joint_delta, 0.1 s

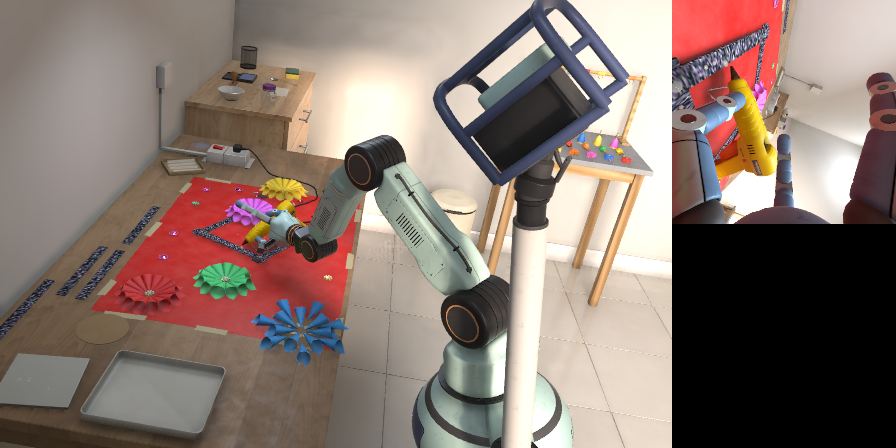R joints 41 42 105 1 -55 17, 505 -496 866, 72 -67 -18, 1 -25 97, 105, tips 0 -56 146, 84 48 139, -25 14 147. Torso joints 158. Base. Camera 218 1137 1722, 4 -89 -45, -99 -11 13

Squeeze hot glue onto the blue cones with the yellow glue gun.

R549524521504464539501t500500500i500500500m500500500 B500500500
